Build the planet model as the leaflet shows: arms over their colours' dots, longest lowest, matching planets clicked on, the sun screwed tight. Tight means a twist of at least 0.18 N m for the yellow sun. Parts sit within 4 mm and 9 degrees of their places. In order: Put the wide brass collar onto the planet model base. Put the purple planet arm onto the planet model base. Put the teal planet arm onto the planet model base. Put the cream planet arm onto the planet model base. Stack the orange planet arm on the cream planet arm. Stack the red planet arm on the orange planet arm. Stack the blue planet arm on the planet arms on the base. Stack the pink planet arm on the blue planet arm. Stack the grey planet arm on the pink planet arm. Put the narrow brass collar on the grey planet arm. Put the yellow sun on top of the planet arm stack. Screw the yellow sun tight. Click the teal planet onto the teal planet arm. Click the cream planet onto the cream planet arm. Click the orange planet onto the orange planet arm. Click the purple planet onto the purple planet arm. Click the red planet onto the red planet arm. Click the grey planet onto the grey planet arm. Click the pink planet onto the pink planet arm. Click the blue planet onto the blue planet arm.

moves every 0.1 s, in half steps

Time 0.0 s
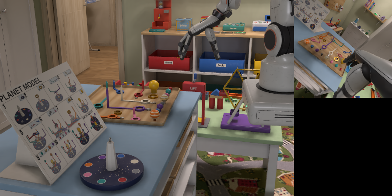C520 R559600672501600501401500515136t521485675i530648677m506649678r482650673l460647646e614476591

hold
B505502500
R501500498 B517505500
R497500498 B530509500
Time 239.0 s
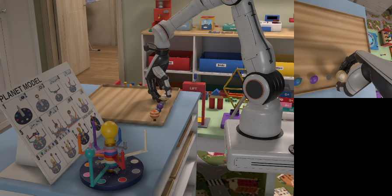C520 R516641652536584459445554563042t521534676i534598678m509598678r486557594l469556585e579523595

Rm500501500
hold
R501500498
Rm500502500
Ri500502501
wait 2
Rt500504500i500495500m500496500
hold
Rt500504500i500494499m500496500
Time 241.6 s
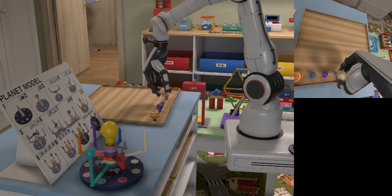C520 R514631641538584462441554560026t521541676i534589678m509589677r486558583l470559575e584520587

R483480391498484499500t501514497i499492498l500501497
R484480389498484499500m500494498r499502498l500501498
R484480389498484499500
R483480387498484499500r500502499
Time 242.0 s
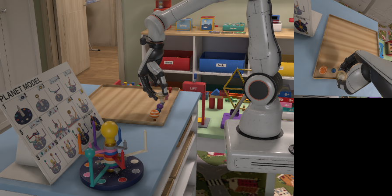C520 R511626617543584467434554553026t521542676i534588678m509589677r485560580l469560573e590517577

R483480391497486501500
R484480392497486501500
R486482390496484499500
R484482389496484499500
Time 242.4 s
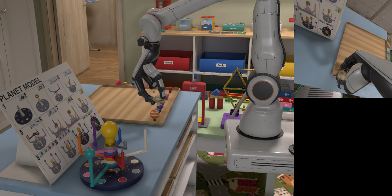C520 R508623596546584472429554545026t521542676i534588678m509589677r486560580l469560573e596516572

R483480391497486501500
R483480391497486501500
R483482391496486499500
R483482391496486499500
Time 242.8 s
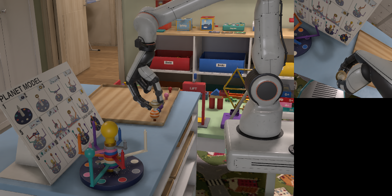C520 R503618570549584478424554536026t521542676i534588678m509589677r486561580l469560573e597516570

R484480389497484501500
R483480387497484501500
R482480388497486501500
R484482392496486499500
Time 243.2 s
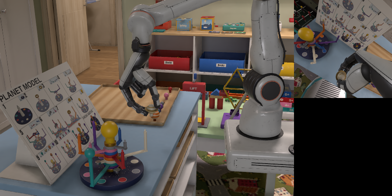C520 R500615549551584484420554528026t521542676i534588678m509589677r486561580l469560573e594516569

R484482389496484499500
R483482394497486501500
R482480395497486501500
R485482405496488499500
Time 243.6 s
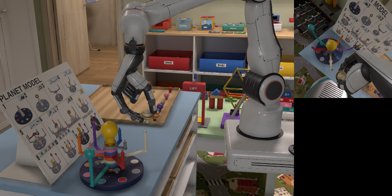C520 R496610523553584491417554516026t521542676i534588678m509589677r486561580l469560573e586518564

R491488428496492499500
R495492455497494501500
R497496483
Ri498491497m500495498
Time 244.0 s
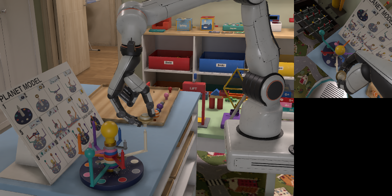C520 R495609514554584493417554513026t521542676i534588678m509589677r486561580l469560573e581519561

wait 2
R502498501
hold
R501498503
R502498504
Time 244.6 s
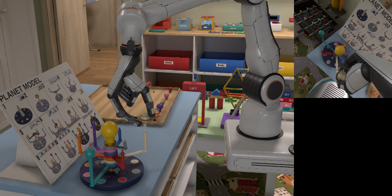C520 R495609514554584492417554513026t520541676i534588678m509589677r486561580l469560573e582519561

R502498504
hold
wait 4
R500504500
R500510500
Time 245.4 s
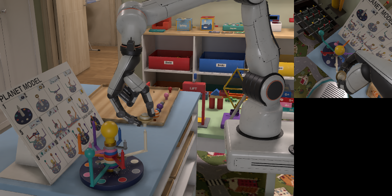C520 R495609515554584492417554513026t520541676i534588678m509589677r486561580l469560573e581519561

R502510501
R502506501
R502504501
R502506501t503514497
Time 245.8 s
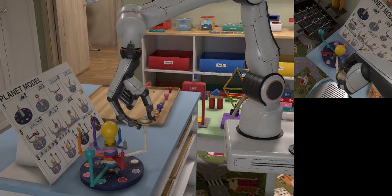C520 R494611514554584492417554513026t520541676i534588678m509589677r486561580l469560573e581519561

R502508501
R503510502
hold
Rt502516496i499494498m500498500
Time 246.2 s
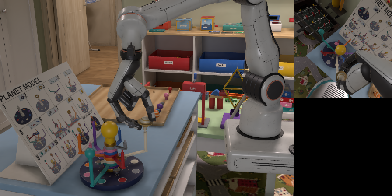C520 R495612514554584492417554513026t521540677i533586677m509587676r486561580l469560573e581519560

hold
hold
R501494503
R501484503
R503486502
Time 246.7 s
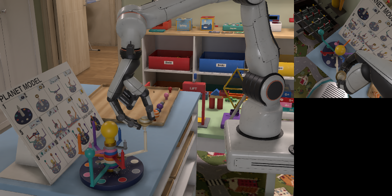C520 R494611514554584492417554513026t522541677i534588677m509588678r486561580l469560573e581519561

R503492502
hold
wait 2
R502502501
R502504501
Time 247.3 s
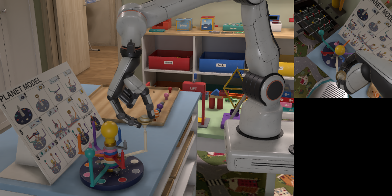C520 R495611514554584492417554513026t522541677i534588677m509589678r486561580l469560573e581519561

R501506503t500514496i499491498
R501508503
R502510501
R502510501
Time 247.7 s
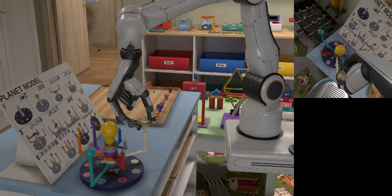C520 R494612514554584492417554513026t520541676i534587678m509588677r486561580l469560573e581519560

hold
R503508502t503516496i498494498
hold
hold
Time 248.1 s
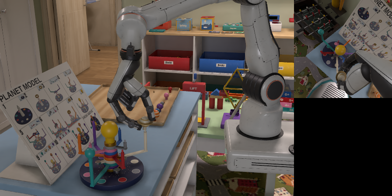C520 R494612514554584492417554513026t520539676i533586677m509587677r486561580l469560573e581519560

R503494502
R504484501
R504484501
hold
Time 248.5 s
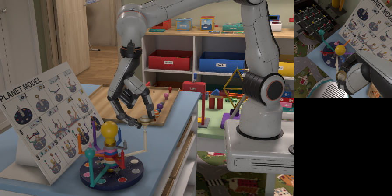C520 R495611514554584492417554513026t520541676i533588678m509589678r486561580l469560573e581519561

hold
hold
hold
R502502504
R504506505
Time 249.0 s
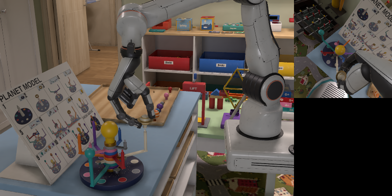C520 R495611515554584492417554513026t520541676i533588678m509589678r486561580l469560573e581519561

R504508505
R503508502
R502508501
R502510501
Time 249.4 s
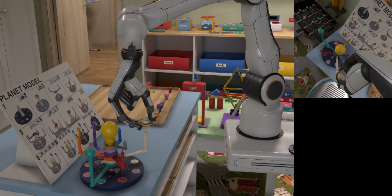C520 R495613515554584492417554513026t520541676i533588678m509589678r486561580l469560573e581519561

hold
hold
hold
R503506502
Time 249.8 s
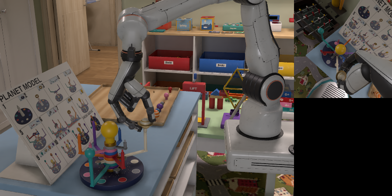C520 R495613515554584492417554513026t521541676i533588678m509589678r486561580l469560573e581519561

R503512502
R503516502
R503518502
R503516502
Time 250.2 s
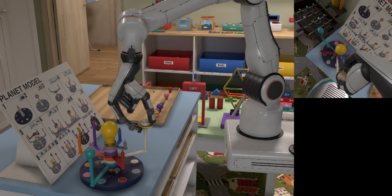C520 R495615515554584492417554513026t521540676i533586677m509587677r486561580l469560573e581519560

Ri499494499m500496499
R505506503
R505500503
R505496503
